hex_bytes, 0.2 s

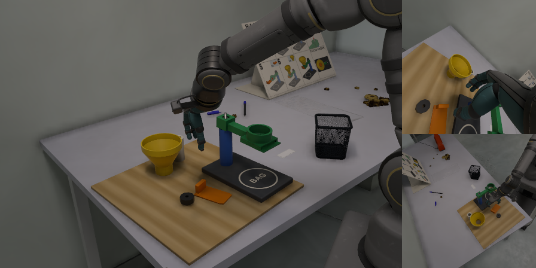R -29 382 782, 3 100 0, -35 1 94, 50, tips 13 8 105, 18 70 105, 3 71 105. Base. Camera 532, -2 43 90, 100 5 0

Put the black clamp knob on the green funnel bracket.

8AB7958727E680A6435FE800800800800800800800800800800800800
